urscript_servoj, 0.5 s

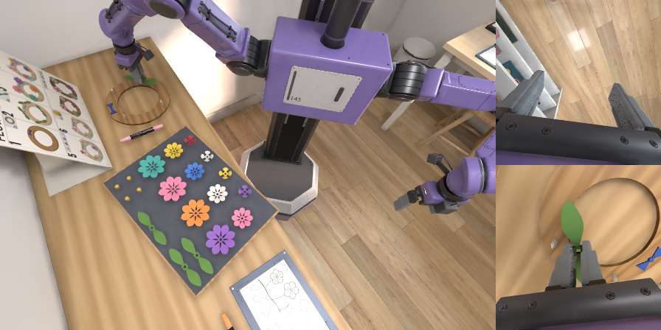R joints 151 25 -93 113 56 -60 -11, 63 -641 61, 0 0 -100, 100 -6 0, 14. L joints 140 79 48 124 64 112 -169, 402 328 90, 0 0 -100, -11 99 1, 94. Torso joints 623. Base. Camera 721 -151 739, -48 -3 -88, -17 98 6
servoj([2.6408, 0.4307, -1.6287, 1.9706, 0.9721, -1.0534, -0.1937]) # right
rq_move(218) # right
servoj([2.4433, 1.3841, 0.8359, 2.1638, 1.1209, 1.9573, -2.9479]) # left
rq_move(0) # left
set_torso([0.623])
set_base([0.000, 0.000, 0.0000])

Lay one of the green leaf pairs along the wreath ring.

servoj([2.6859, 0.4886, -1.7171, 1.9843, 0.9729, -1.0208, -0.3152]) # right
rq_move(221) # right
servoj([2.4411, 1.3819, 0.8356, 2.1615, 1.1224, 1.9542, -2.9473]) # left
set_base([0.000, 0.000, -0.0002])
